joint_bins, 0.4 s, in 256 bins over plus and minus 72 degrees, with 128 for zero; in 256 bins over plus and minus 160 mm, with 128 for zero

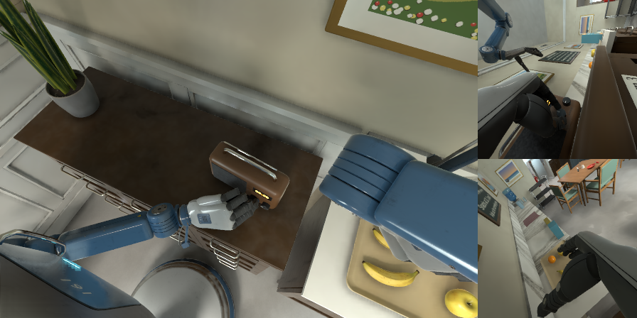R joints -24 125 21 143 71 -102 -131, 532 -511 1382, 75 -41 -52, -63 -70 -34, 136, tips 21 -16 175, 30 148 177, 6 149 178, -18 150 173, -40 147 146. L joints -6 19 -47 111 -40 7 5, 509 -156 1012, 83 -44 -34, 14 75 -65, 8, tips 22 -45 176, 22 -87 178, 9 -62 103, -14 -57 92, -30 -56 83. Torso joints 600. Camera 258 -222 1795, 42 18 -89, 42 -91 1

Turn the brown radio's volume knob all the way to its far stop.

128 128 128 128 128 128 128 255 128 128 128 128 128 128 128 128 128 128 128 128 128 128 128 144 138 109 135 129 103 127 0 127 130 129 127 126 129 128 128 124 128 128 124 128 127 125 128
